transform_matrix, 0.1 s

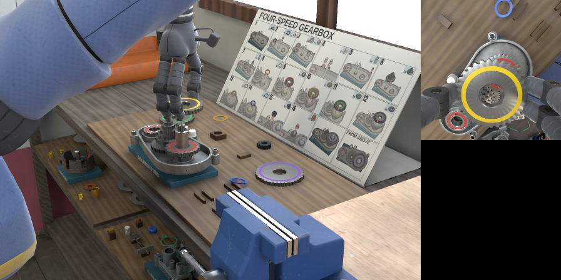R 576 -140 174, 1 0 -100, -97 -26 -1, 74, tips 0 -49 176, 15 48 178, -15 47 178. Base. Camera -299 -922 597, 71 58 -40, 62 -78 -2
matrix: 0.259 -0.966 0.015 0.576 -0.966 -0.259 0.000 -0.140 0.004 -0.014 -1.000 0.174; gripper: 0.074; thumb: 0.000 -0.049 0.176; index: 0.015 0.048 0.178; middle: -0.015 0.047 0.178
base: 0.000 0.000 0.000

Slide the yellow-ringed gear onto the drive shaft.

matrix: 0.259 -0.966 -0.003 0.559 -0.966 -0.259 -0.004 -0.145 0.004 0.004 -1.000 0.156; gripper: 0.059; thumb: 0.000 -0.030 0.173; index: 0.015 0.033 0.177; middle: -0.015 0.033 0.176
